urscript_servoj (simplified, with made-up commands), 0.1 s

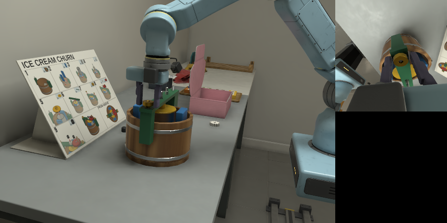R joints -26 39 3 83 -21 69 -74, 571 273 191, 0 0 -100, 100 -9 0, 38. Torso joints 516. Base. Camera 320 1040 407, 26 -92 -28, -95 -29 7
servoj([-0.4611, 0.6757, 0.0489, 1.4444, -0.3700, 1.2030, -1.2917])
rq_move(120)
set_torso([0.516])
set_base([0.000, 0.000, 0.0000])

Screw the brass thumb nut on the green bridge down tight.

servoj([-0.3735, 0.6726, 0.1688, 1.4602, -0.4564, 1.1969, -1.6955])
